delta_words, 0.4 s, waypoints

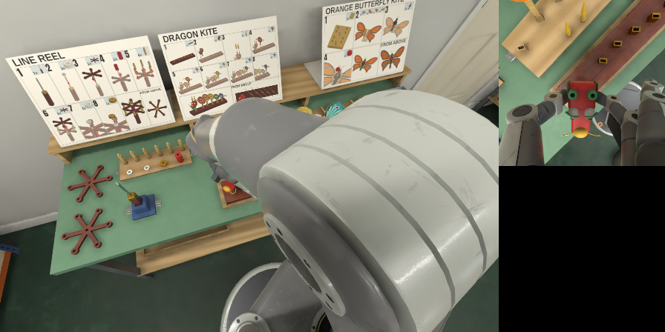R -41 654 357, 15 97 21, 85 -2 -52, 40, tips 0 -33 175, 30 107 171, 0 30 178, -30 107 171. Base. Head 40 59. Camera 783, 0 86 51, 100 0 0

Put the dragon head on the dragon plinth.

R right 1 down 8 close 15t500517495i500500500m500473491r500500500 B500500500
